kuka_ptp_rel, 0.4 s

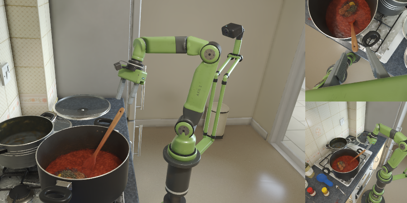R joints -17 -14 112 -4 88 -104, 218 154 292, 3 39 -92, 100 -1 3, 52. Camera -407 882 745, 50 -75 -42, -81 -58 7

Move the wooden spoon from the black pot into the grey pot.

PTP_REL {A1 0.99, A2 -0.15, A3 1.16, A4 2.12, A5 -0.60, A6 -0.09}
GRIP(49.2)
